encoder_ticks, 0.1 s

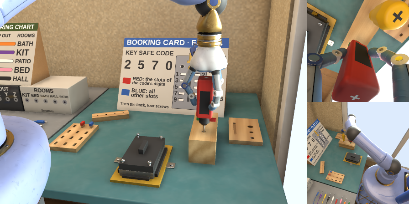R joints 8 63 -60 82 57 68 14, 467 -363 921, 1 1 -100, 0 -100 -1, 44, tips 0 -31 146, 27 16 146, -25 14 146. Torso joints 582. Base. Camera -249 -402 1197, 90 23 -36, 24 -97 -4
2141,2767,1370,2981,2697,2819,2203,44,0,-31,146,27,16,146,-25,14,146,582,0,0,2048

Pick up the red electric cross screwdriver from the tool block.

2140,2765,1369,2982,2696,2820,2204,28,0,-1,131,-11,-6,121,11,-5,122,583,0,0,2048
